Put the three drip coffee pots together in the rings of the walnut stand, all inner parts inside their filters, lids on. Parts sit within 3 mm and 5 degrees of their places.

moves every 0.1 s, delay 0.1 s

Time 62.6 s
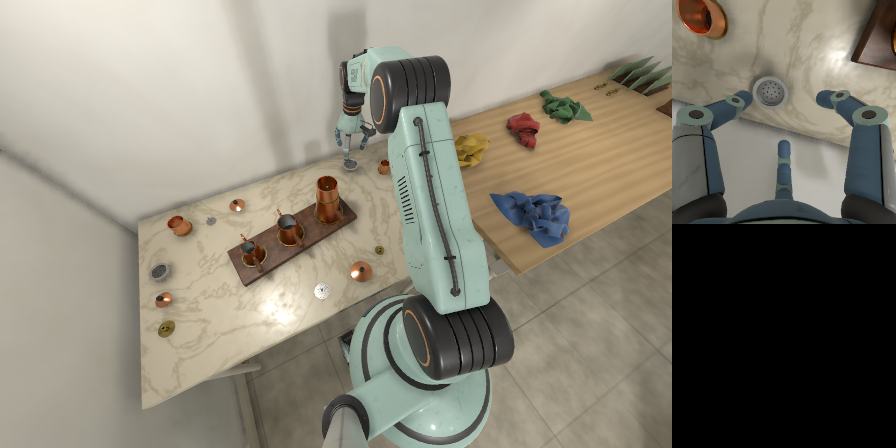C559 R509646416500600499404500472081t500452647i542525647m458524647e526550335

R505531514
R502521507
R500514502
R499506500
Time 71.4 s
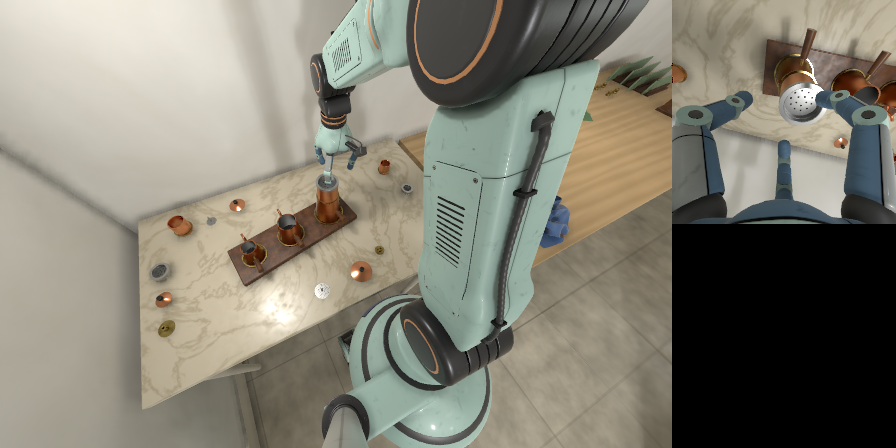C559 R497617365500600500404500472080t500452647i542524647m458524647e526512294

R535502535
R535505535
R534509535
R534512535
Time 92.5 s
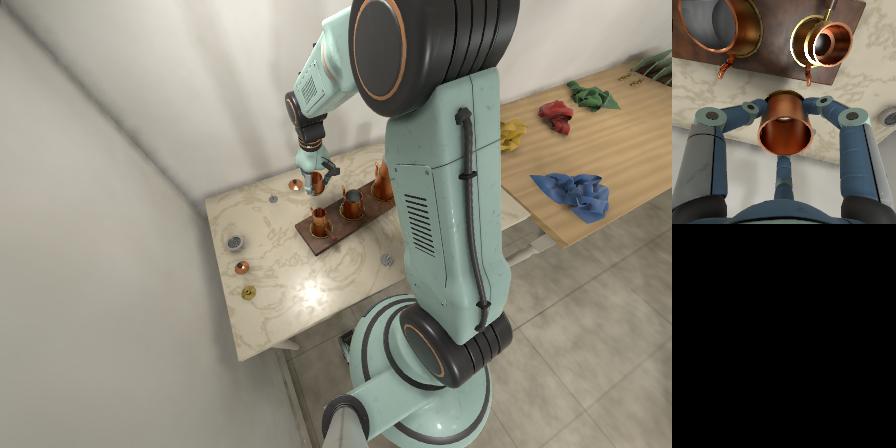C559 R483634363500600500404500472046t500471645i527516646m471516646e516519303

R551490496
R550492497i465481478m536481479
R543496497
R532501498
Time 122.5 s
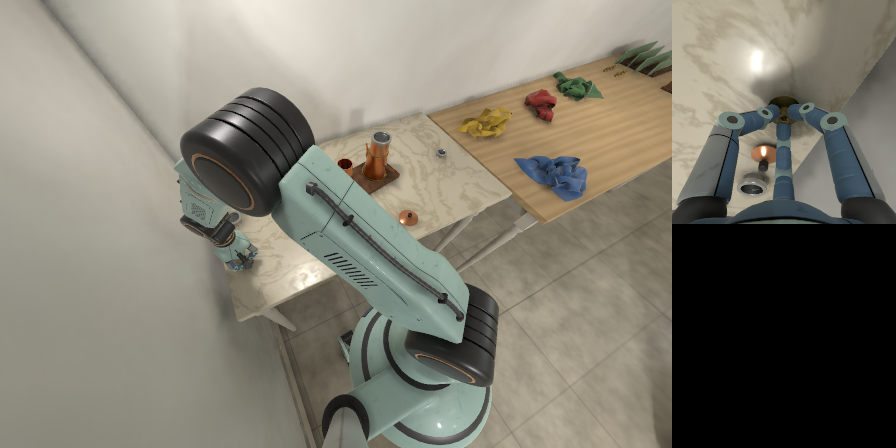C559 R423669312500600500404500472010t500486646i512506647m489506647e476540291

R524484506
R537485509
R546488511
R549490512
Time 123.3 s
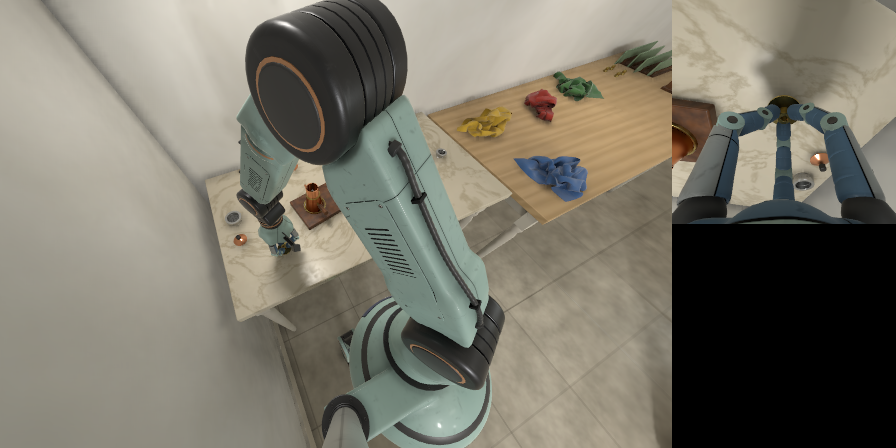C559 R458659321500600500404499472010t500486646i512506647m489506647e496524294

R550494512m511495495
R550495512
R551495513
R550494513
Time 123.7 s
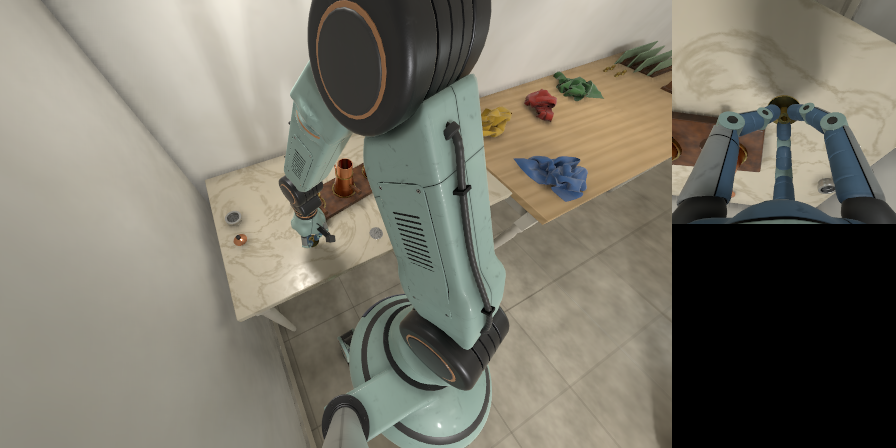C559 R478657326500600500404499472010t500486646i512506647m489506647e508518296

R549495512
R550496513
R550496513
R551496513
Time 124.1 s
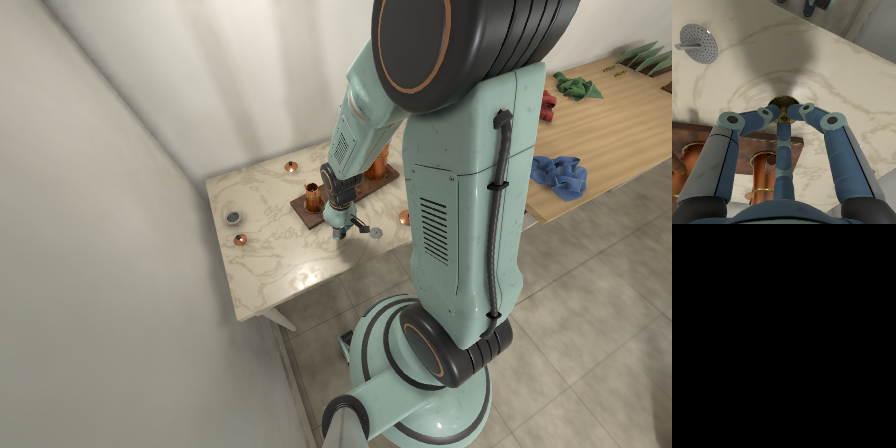C559 R503654333500600500404500472010t500487646i512506647m489506647e520514297

R549496513
R548497512
R544499511
R537500510500500500500
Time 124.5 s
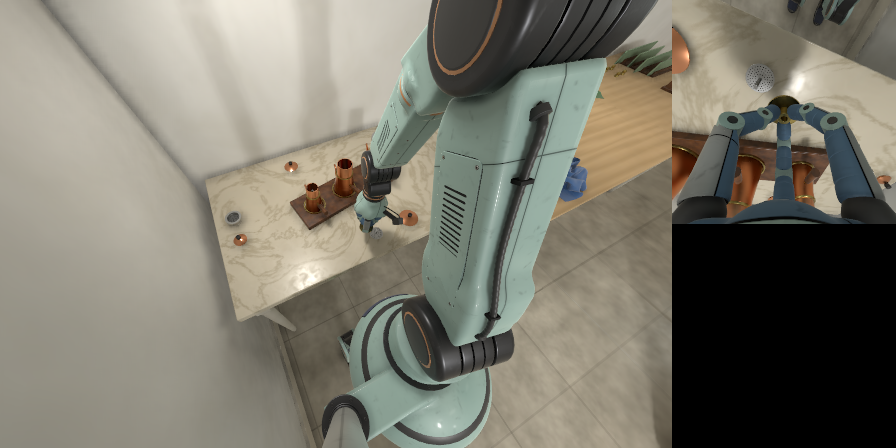C559 R524653338500600500404500472010t500487646i512506647m489506647e531513299

R523503507
R510506503
R502506501
R499503500500500499500
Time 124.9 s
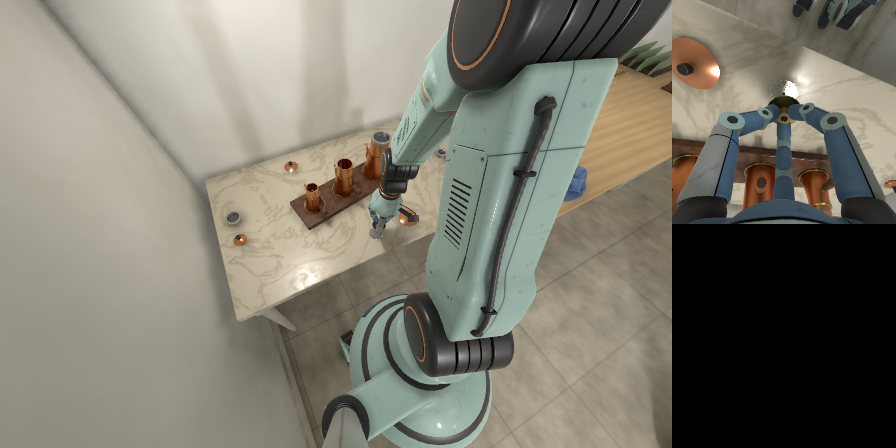C559 R533655340499600500404499472010t500487646i512506647m489506647e536514301

R499501500
Rt500507497i490495495m510495495
Rt500506498i492496496m508496496
Rt500506497
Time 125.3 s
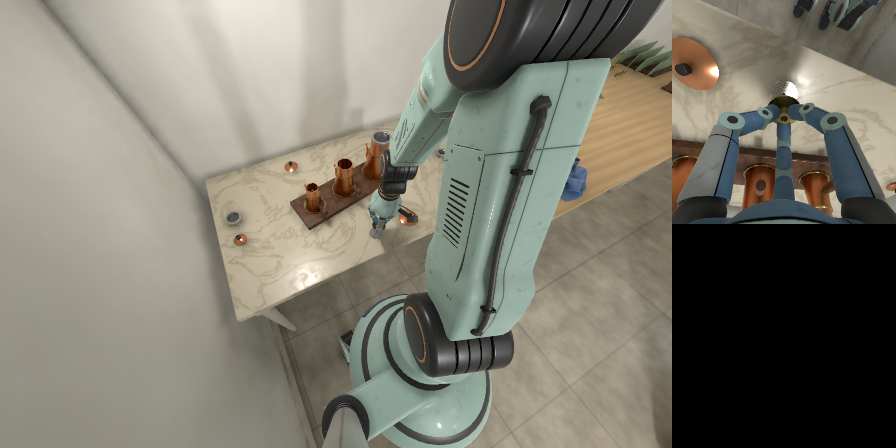C559 R533655341500600500404500472010t500486646i512506647m489506647e535514302

hold
hold
R500505500
R500510501
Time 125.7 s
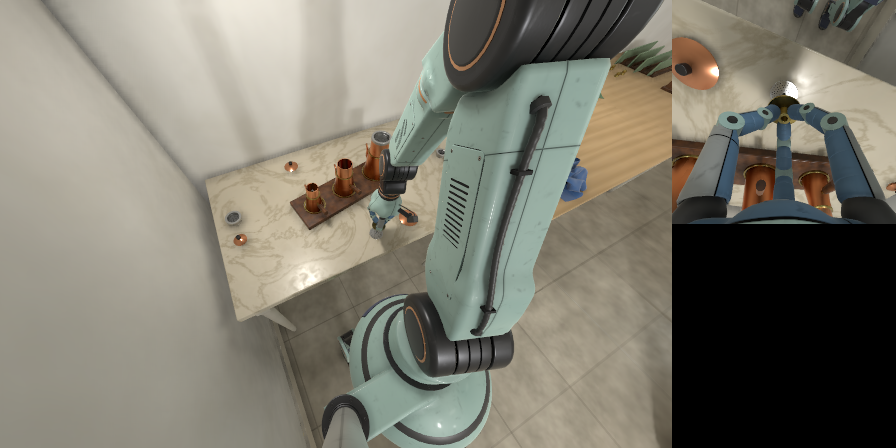C559 R533655341500600500404500472011t500486646i512507647m489506647e535514302

R500511501
R500511500
R500514500
R500518500
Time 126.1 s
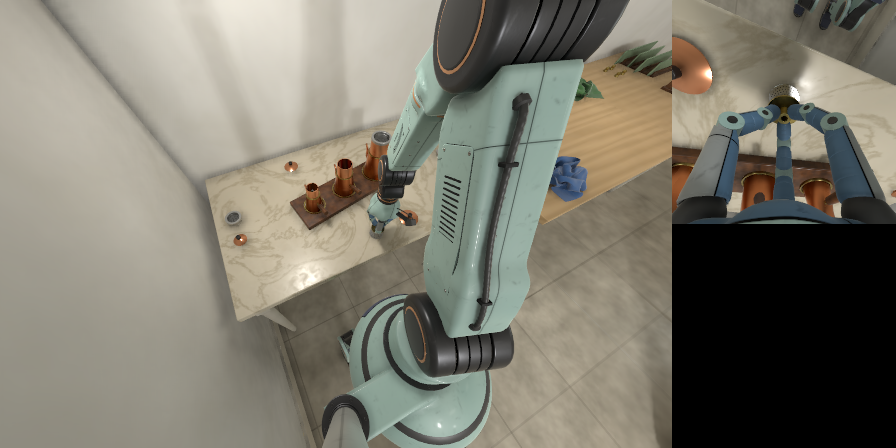C559 R533660341500600499404500472011t500486646i512507647m489506647e535517307

R500519500
R500518500
R500511500
hold
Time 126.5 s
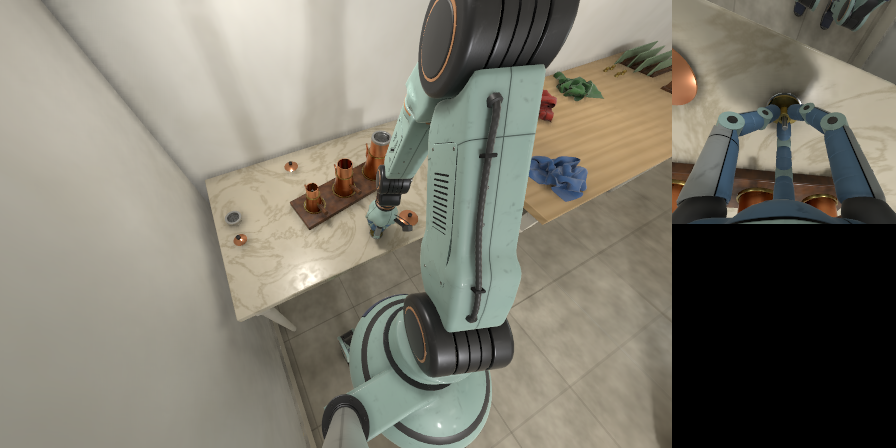C559 R533669341500600499404500472010t500487646i512507647m489506647e534522314

Ri491495495m509496495
Rt500507497i490494495m510495495
Rt500505498i492495496m508496496
Rt500502499i497499499m503499499
Rt500499500i501501500m499501500
Rt500497500i503502500m497502500
Rt500496500i504502500m496502500
hold
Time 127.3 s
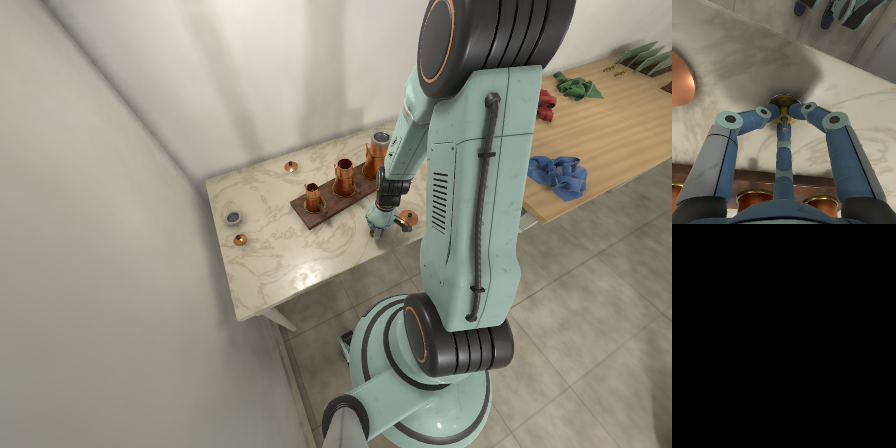C559 R533669341500600500404500472015t500484646i514508647m487508647e534523314

Rt500499500m497502500
hold
hold
R500495500t500499500
R500490499
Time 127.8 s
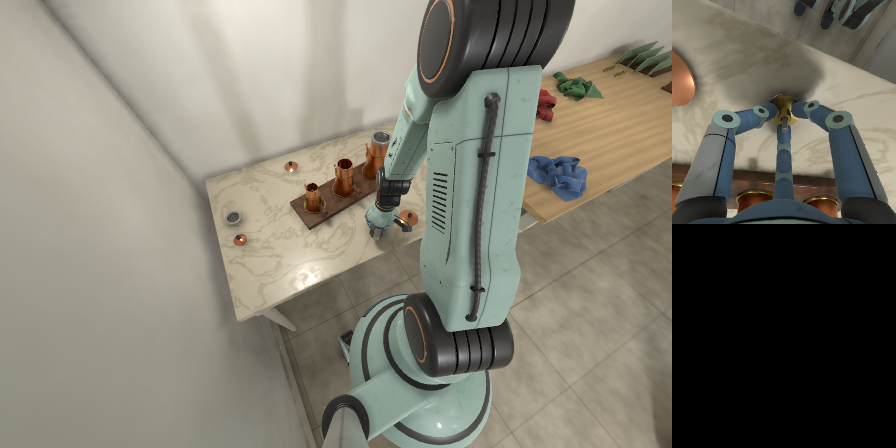C559 R533669341500600500404500472021t500482646i516509647m483510647e534523314

R501488499m501500499
R501489499
hold
R500498500
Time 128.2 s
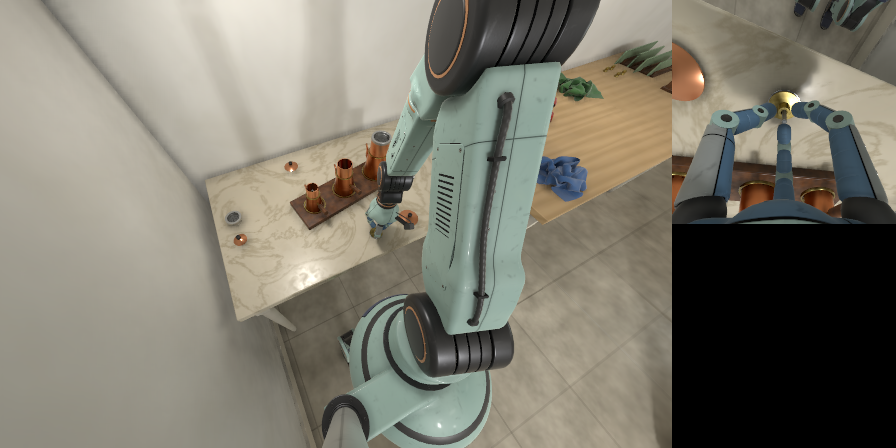C559 R533664340500600500404500472021t500481646i517509647m484510646e535520310

hold
hold
Rt500505500i495497499m503498500
hold
Rt500505500i495498499m503498500
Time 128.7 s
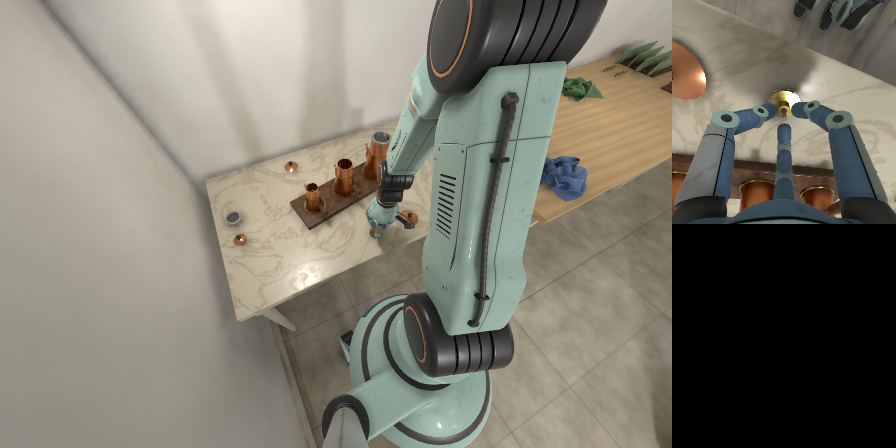C559 R533663340500600500404500472019t500482646i516509647m485509646e535519310

Rt500505500i496498500m503498500
Rt500505500i496498500m503498500
Rt500505500m503498500
Rt500505500i496498500m504498500
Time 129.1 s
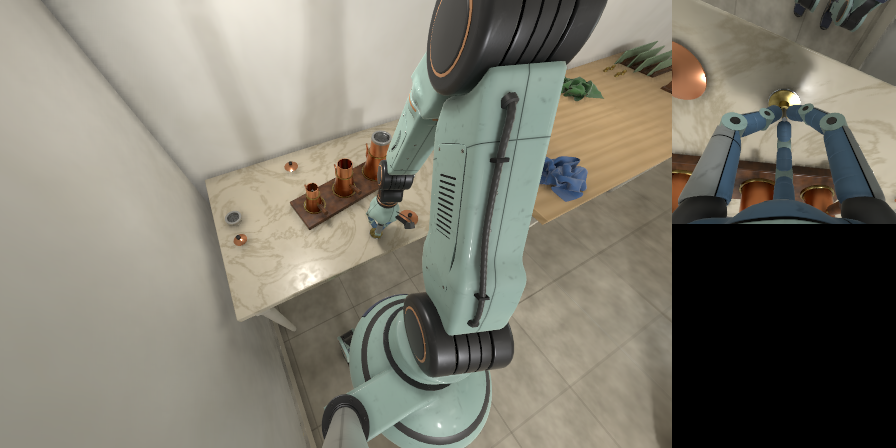C559 R533663340500600500404500472007t500489647i510506646m489507646e535519310

Rt500503500i496498500m504498500
Rt500501500i499500500m500499500
Rt500504497i495497497m504497497
Rt500507495i492495494m508495494
Rt500507496
Rm507496496
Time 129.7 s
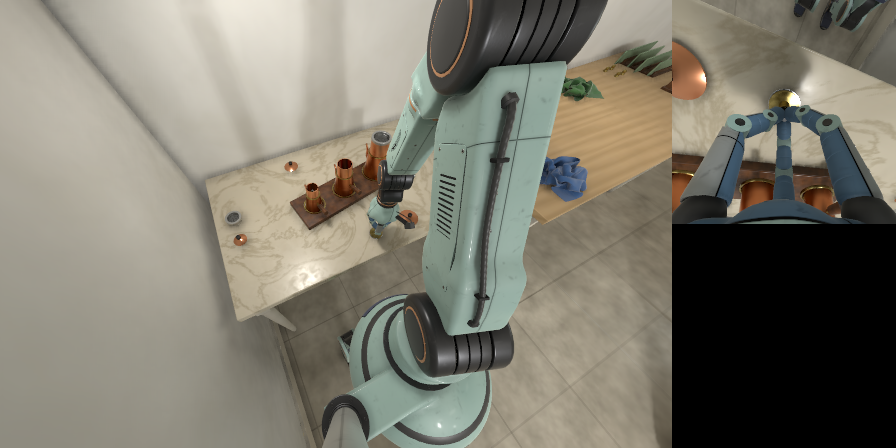C559 R533663340500600499404500472002t500492646i507504646m491505646e535519310

Ri493496496
R500498500
R499488502
R497477506
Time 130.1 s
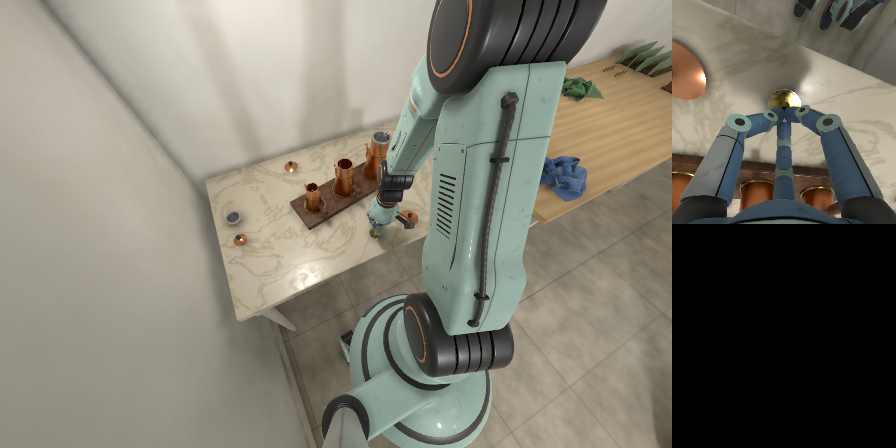C559 R533663340500600499404500472001t500493646i507504646m491505646e535519309

R492467512
R488462519
R486460524
R485462526
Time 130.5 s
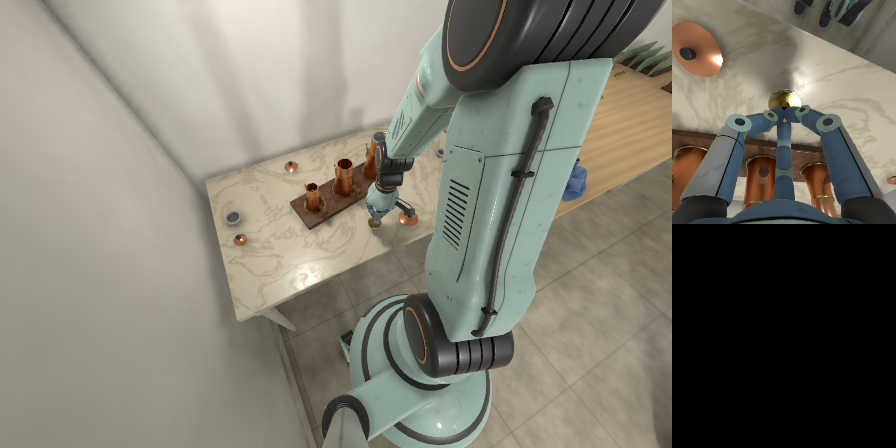C559 R529650346500600500404500472001t500493646i507504646m491505646e535513300

R483463528
R483465528
R482466530
R481467531
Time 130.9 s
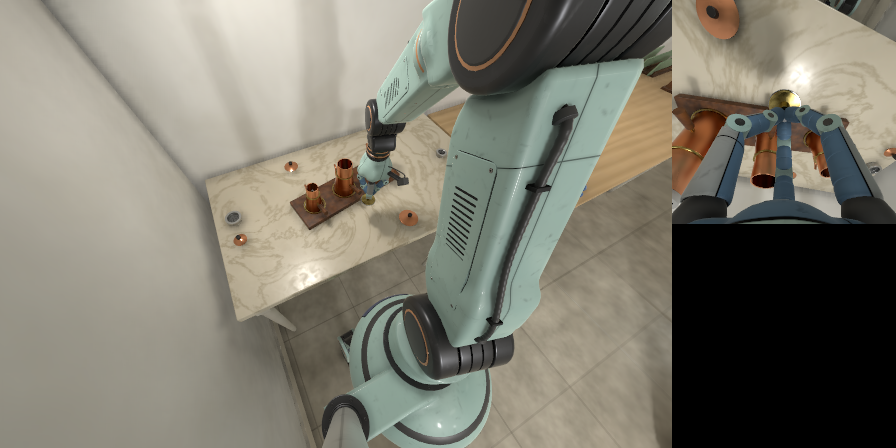C559 R522633358500600500404500472001t500493646i507504646m491505646e534511295

R480469533
R479473534
R478479536
R478485537
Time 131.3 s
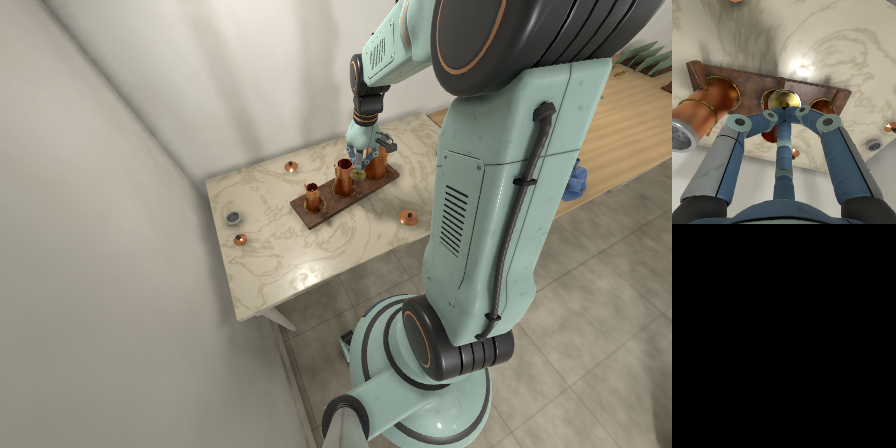C559 R514621370500600499404500472001t500493646i507504646m491505646e531513299

R481495532
R486503524
R493507513
R498507504
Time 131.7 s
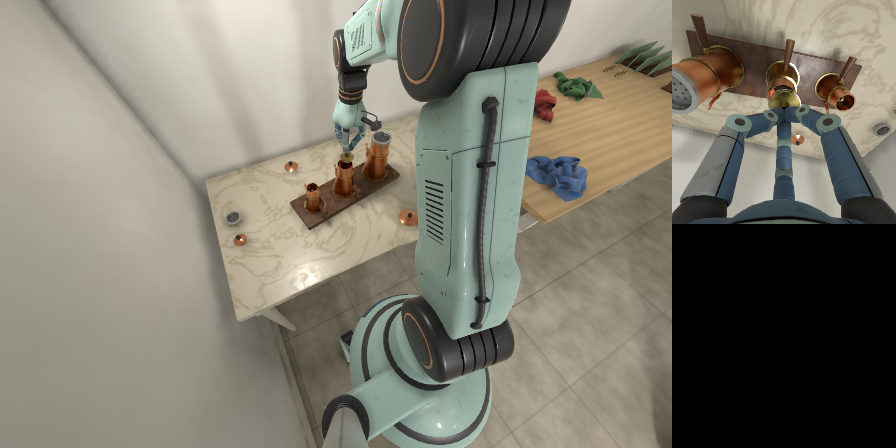C559 R505617384500600499404500472001t500493646i507504646m491505646e527520309

R500505500
hold
hold
hold
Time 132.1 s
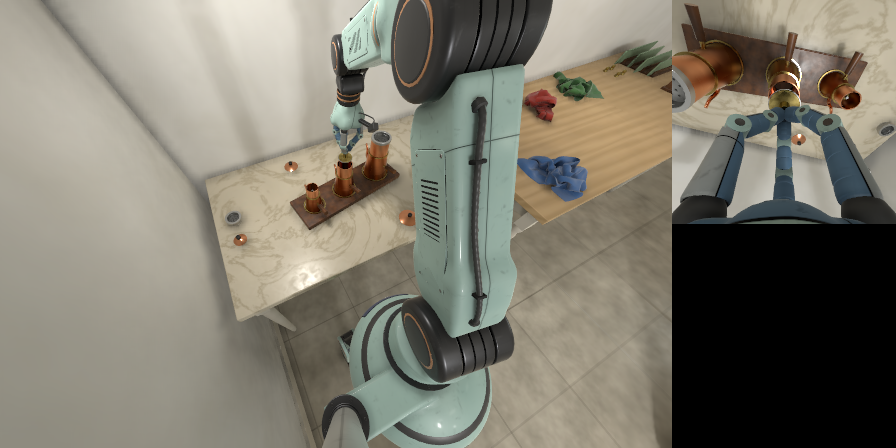C559 R504619387500600499404500472001t500493646i507504646m491505646e526521311

hold
hold
hold
R500509500
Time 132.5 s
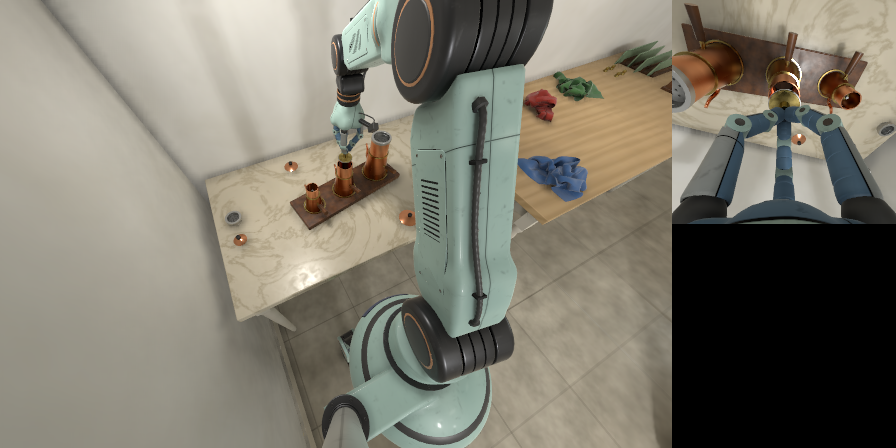C559 R504619387500600500404500472001t500493646i507504646m491505646e526521310

R501518500
R501518500
R500513500
R500514500
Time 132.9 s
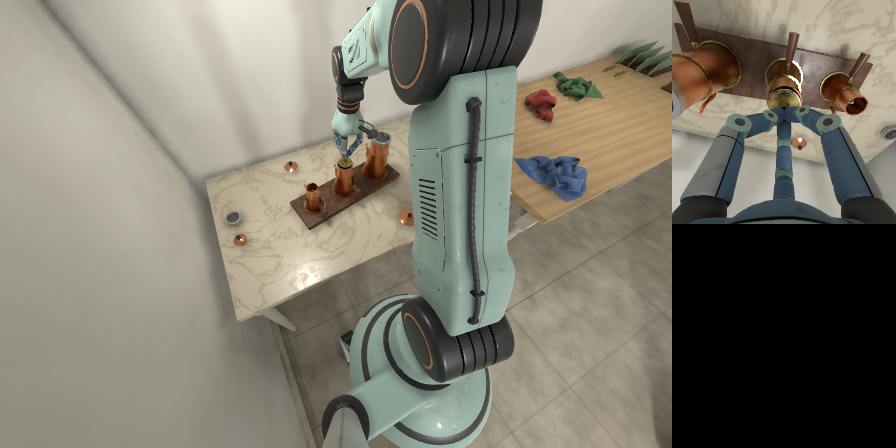C559 R504625387500600499404500472001t500493646i507504646m491505646e526523312

R500518500
R500520500
R500518500
R500511500
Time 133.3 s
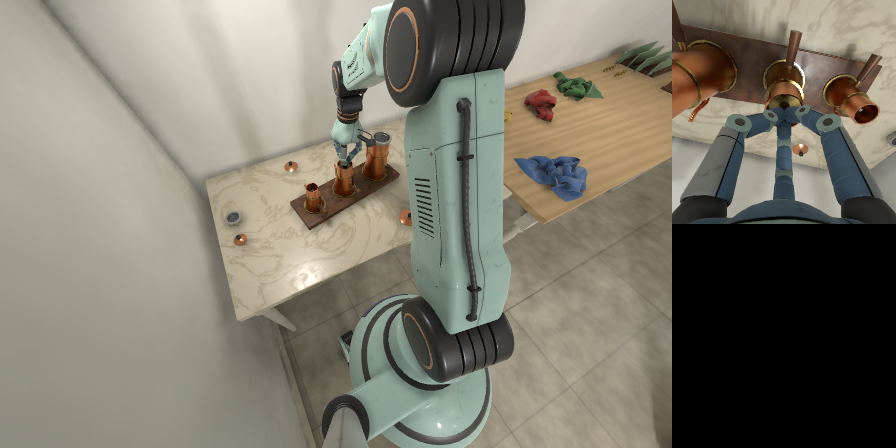C559 R504631387500600499404500472001t500493646i507504646m491505646e525525315

hold
hold
hold
Rt500503499i496498498m504498498
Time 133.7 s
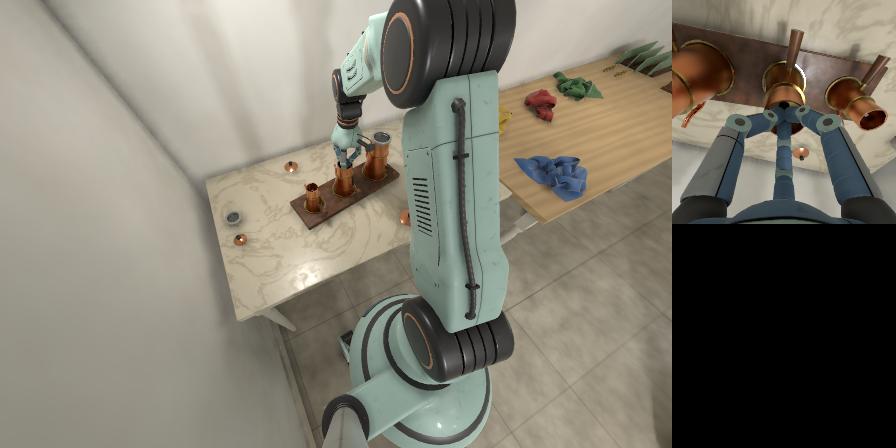C559 R504635387500600499404500472001t500493646i507504646m491505646e525526316

Rt500499500i499500500m501500500
Rt500498500i502501500m498501500
Rt500496500i504502500m496502500
hold
